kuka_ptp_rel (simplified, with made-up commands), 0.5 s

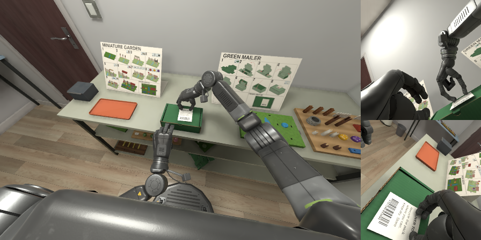R joints 59 6 -49 64 69 -77 -44, 533 45 881, 1 -1 -100, 10 100 0, 32, tips 17 24 124, 23 72 125, 6 71 125, -10 40 65, -21 39 58. L joints -13 25 -49 127 -93 -56 87, 355 98 921, 90 4 -44, -44 -2 -90, 15, tips 15 -32 124, 24 -62 125, 6 -62 125, -10 -40 66, -21 -39 60. Torso joints 305. Base. Head 8 52. Camera 78 11 1387, 59 9 -80, 14 -99 0

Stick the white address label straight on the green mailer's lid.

R: PTP_REL {A1 -1.14, A2 2.39, A3 0.78, A4 9.22, A5 -0.35, A6 -1.97, A7 6.01}
R: GRIP(35.9)
R: SET_thumb({thumb_x -0.6, thumb_y -2.0, thumb_z 0.6})
R: SET_little({little_x 0.4, little_y 0.1, little_z 1.8})
L: PTP_REL {A1 -0.08, A2 0.02, A3 -0.07, A4 0.01, A5 -0.18, A6 -0.06, A7 0.08}
L: GRIP(14.9)
